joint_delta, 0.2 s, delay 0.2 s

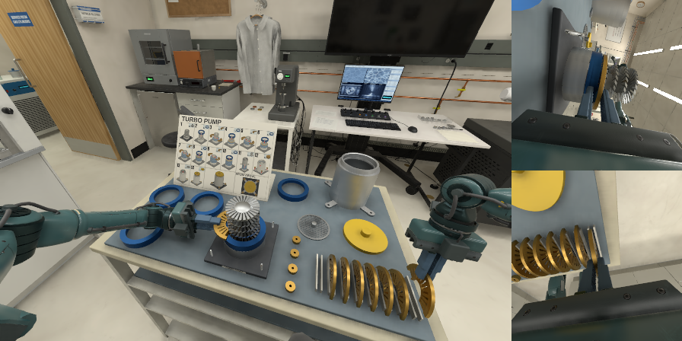R joints 91 58 -104 95 -80 88 40, 421 -314 104, -26 4 -96, -8 -100 -2, 6. L joints 63 53 -104 67 11 74 -42, 473 206 90, 7 -100 0, -1 0 100, 15. Torso joints 462. Base. Head 11 34. Camera 117 17 547, 81 16 -57, 20 -98 0

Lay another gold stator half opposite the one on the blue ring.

R512527558492604513445494 L517493507467494522529500
